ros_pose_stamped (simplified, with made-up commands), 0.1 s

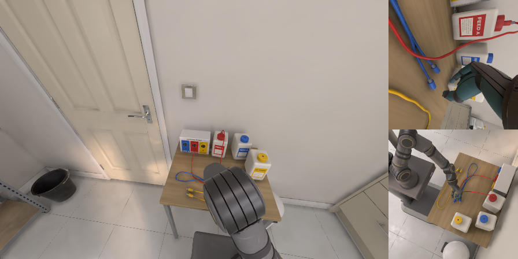R 419 10 59, -9 -64 -77, 99 -14 0, 13, tips 13 21 104, 13 57 105, 6 36 62. Base. Camera 25 170 699, 78 10 -62, 13 -99 0
pose: {position: {x: 0.4187, y: 0.0105, z: 0.0586}, orientation: {x: 0.711, y: 0.614, z: -0.257, w: 0.225}}
gripper: {position: 0.0132}
thumb: {thumb_x: 0.0129, thumb_y: 0.0211, thumb_z: 0.1045}
index: {index_x: 0.0129, index_y: 0.0573, index_z: 0.1052}
middle: {middle_x: 0.0056, middle_y: 0.0364, middle_z: 0.0621}
base: {forward: 0.0000, left: 0.0000, turn_left: 0.000}

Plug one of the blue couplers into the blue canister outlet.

pose: {position: {x: 0.4189, y: 0.0108, z: 0.0549}, orientation: {x: 0.707, y: 0.619, z: -0.257, w: 0.226}}
gripper: {position: 0.0133}
thumb: {thumb_x: 0.0130, thumb_y: 0.0209, thumb_z: 0.1050}
index: {index_x: 0.0129, index_y: 0.0571, index_z: 0.1055}
middle: {middle_x: 0.0056, middle_y: 0.0364, middle_z: 0.0627}
base: {forward: 0.0000, left: -0.0001, turn_left: 0.000}
